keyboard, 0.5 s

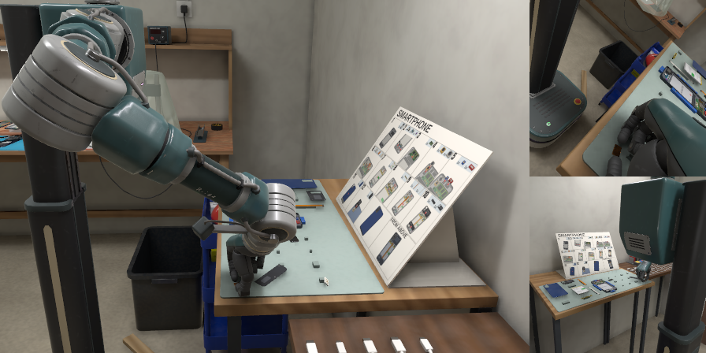R -39 458 673, -6 100 -1, -31 0 95, 8, tips 18 30 106, 18 63 108, 7 43 74, -10 40 66, -22 39 60. Base. Camera 1306, 1 33 94, 100 -2 0

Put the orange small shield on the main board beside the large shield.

> a1 x7 thumb 0 5 0 index 1 -5 0
